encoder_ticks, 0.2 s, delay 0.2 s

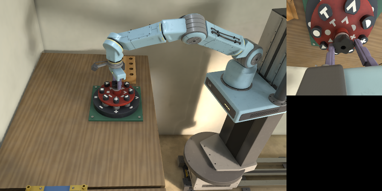R joints -12 59 -39 67 14 78 122, 704 -71 127, 0 0 -100, -15 99 0, 46. Torso joints 580. Camera 926 880 880, -28 -71 -65, -95 31 7
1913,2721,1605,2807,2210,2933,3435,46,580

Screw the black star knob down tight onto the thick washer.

1894,2722,1568,2827,2240,2939,3549,36,580
